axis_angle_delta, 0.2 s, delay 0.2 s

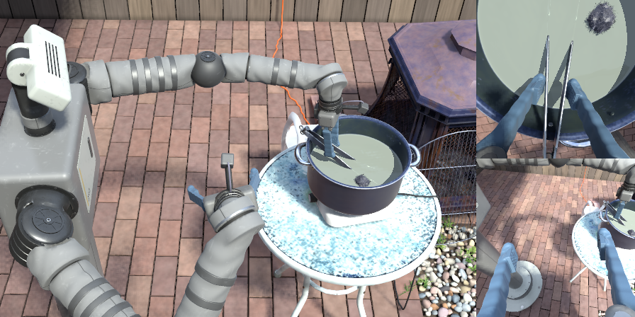R 422 -156 544, -6 85 -53, 97 16 15, 124. L 760 275 215, 12 -5 -99, -42 -91 0, 33. Camera 391 -1096 1578, 5 70 -71, 100 -6 0

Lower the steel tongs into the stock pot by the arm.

left gripper: 6.1
